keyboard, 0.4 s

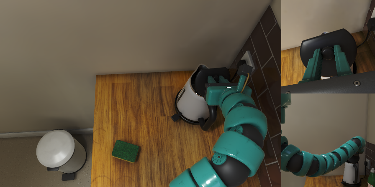R 227 599 341, -1 60 80, 100 0 2, 23. Camera 889, -1 90 44, 100 1 0

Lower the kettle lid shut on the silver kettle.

> a3 f25 w31 k4 x10
